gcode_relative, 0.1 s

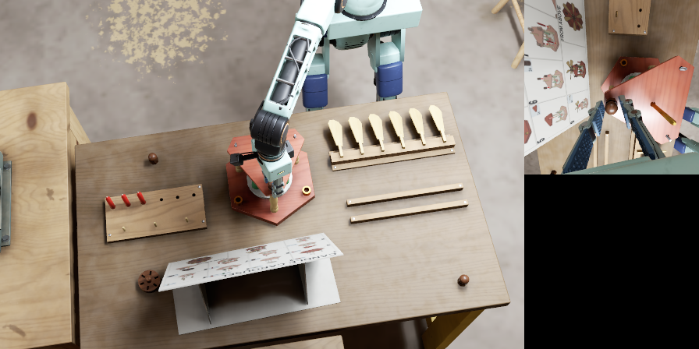R 573 -338 184, 1 -1 -100, -95 -30 -1, 34. Base. Camera 1282 -407 1747, -43 3 -90, 15 99 -4

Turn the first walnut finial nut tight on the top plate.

G91 G1 X-0.1 Y-0.6 Z0.5 A0.2 B-0.1 C11.0 S34.2
